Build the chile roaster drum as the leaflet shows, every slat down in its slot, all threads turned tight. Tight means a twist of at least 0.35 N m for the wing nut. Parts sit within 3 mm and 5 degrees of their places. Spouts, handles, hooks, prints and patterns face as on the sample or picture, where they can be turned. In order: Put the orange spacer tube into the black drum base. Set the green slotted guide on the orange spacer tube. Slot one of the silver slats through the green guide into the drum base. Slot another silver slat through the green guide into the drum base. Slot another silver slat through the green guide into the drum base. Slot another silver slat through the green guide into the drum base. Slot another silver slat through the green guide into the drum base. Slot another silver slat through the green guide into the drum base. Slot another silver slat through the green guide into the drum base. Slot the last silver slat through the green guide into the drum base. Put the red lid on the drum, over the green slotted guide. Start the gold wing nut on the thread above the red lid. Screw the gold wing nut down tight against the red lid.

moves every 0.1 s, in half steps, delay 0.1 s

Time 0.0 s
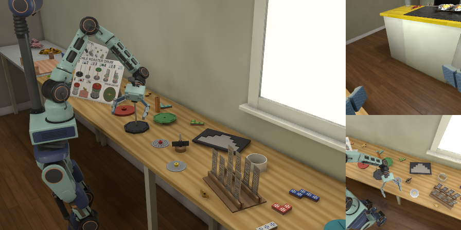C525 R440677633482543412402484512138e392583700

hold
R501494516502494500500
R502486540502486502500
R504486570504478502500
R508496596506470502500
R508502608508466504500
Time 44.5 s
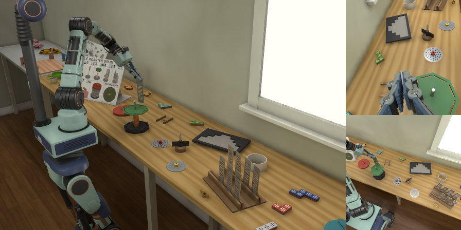C525 R446669742562570464450499413002e384581690

R500538500
R500554500e497516522
R500574500e498524530
R498588500e502532536
R500590500e504534538
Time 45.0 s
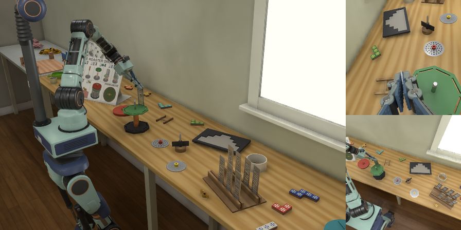C525 R446686742562570464450499413002e384588698

R500572500
R500550500
R500536500
R500526500
R500514500
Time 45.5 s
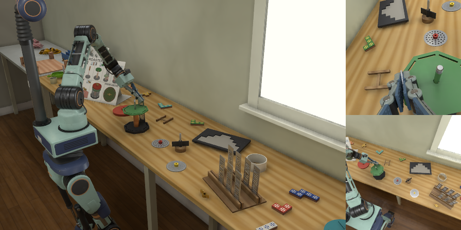C525 R446702742562570464450499413002e385594704

hold
hold
R500500500
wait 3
R500500500500500500510
R500500500500500500509
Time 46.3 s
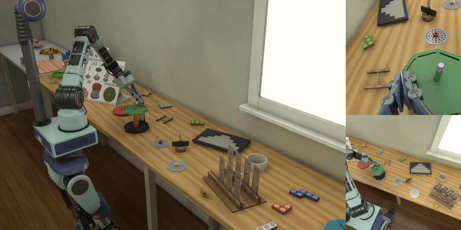C525 R446703742562570464450499413004e385594704

hold
hold
R500490500
R500466500
R504448492500502500500
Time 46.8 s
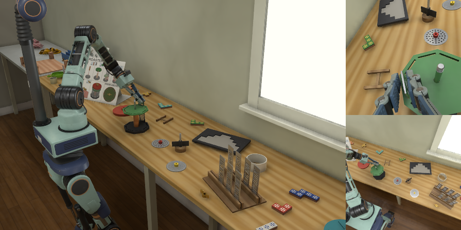C525 R446701742562570464450499413015e385593703

R516446473500504500500
R531456450500506500500
R546472427500508500500
R553484411500510500513
R555492409500510500500
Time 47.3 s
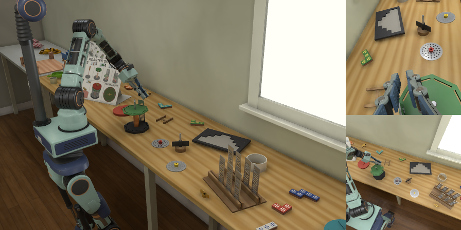C525 R453690729560570462446500416015e387585694

R555492407500512500500
R555494407498512500500
R555496407498512500500
R555496409500510500500
R557496407500510500500
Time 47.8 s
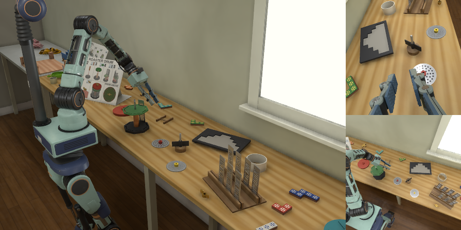C525 R468688703555571455437499422028e392578683

R555496407500512500500
R555498409500512500500
R557498409500510500500
R555498409500510500500
R555498409498510498500
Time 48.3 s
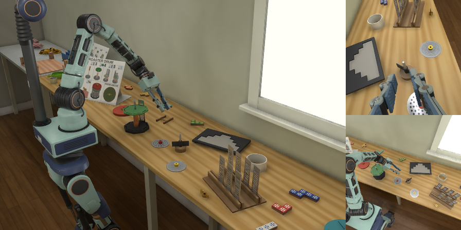C525 R485687675549571450429499429028e399575674

R555500409498510498500
R555500407500510500500
R557498407500512500500
R557498409500510500500
R555500411500510500500
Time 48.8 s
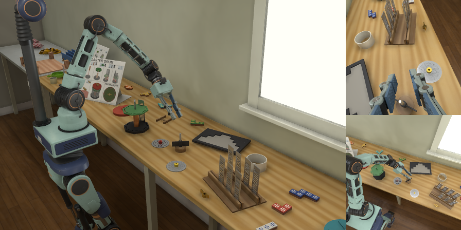C525 R500687649544571445422499437028e408577669

R555500409500510498500
R555500407500510498500
R555502409500510498500e543520487
R557500407500510498500e547522485
R555502409500510500500e549524479
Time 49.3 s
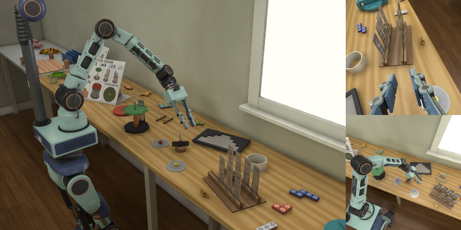C525 R515687624538571441416500446028e421582664

R555502409500510500500
R555502411500510498500
R555502411500510498500
R555504409500510500500
R555506407500510500500
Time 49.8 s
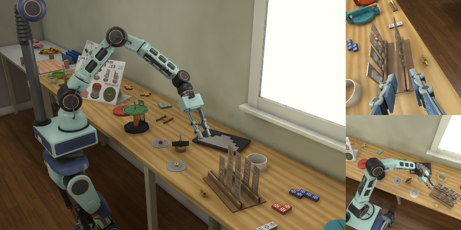C525 R530688598531571437411499455028e435591654

R555510409498508498500
R553512413498508498500
R550516421500508498500
R536524438500506498500
R520538467
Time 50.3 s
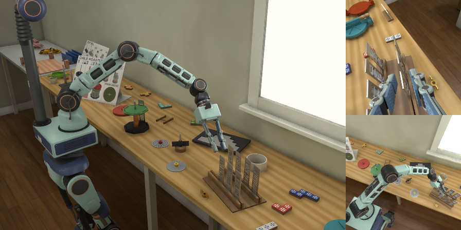C525 R543693576526571435407499463028e449604641

R508548492500500498500
R502546502
R500534502
R500518502
hold
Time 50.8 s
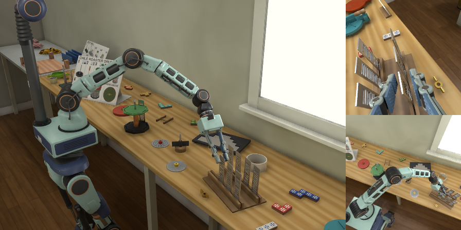C525 R544703574526571434407500463028e452609641

R500500500
hold
R500500500500500500472
hold
hold
hold
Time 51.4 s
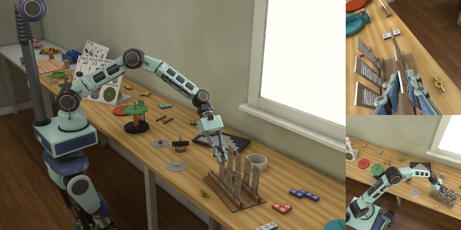C525 R544703574526571434407500463010e452610641

hold
hold
R500492500
R500472500
R498446500
